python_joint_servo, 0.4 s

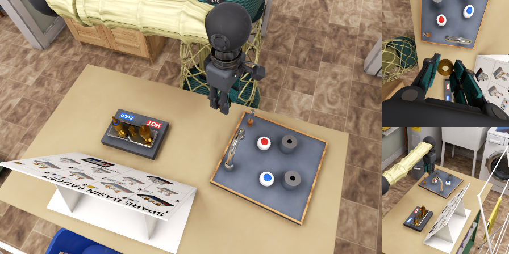R joints 107 20 91 96 106 95 12, 696 89 238, 1 1 -100, 90 -43 0, 33. Torso joints 602. Camera 1110 117 834, -47 -14 -87, -17 98 -7
arm.servo_j([1.863, 0.355, 1.591, 1.674, 1.853, 1.653, 0.203])
arm.gripper.move(0.033)
torso.move(0.602)

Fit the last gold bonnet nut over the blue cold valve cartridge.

arm.servo_j([1.850, 0.528, 1.613, 1.753, 1.846, 1.707, -0.091])
arm.gripper.move(0.030)
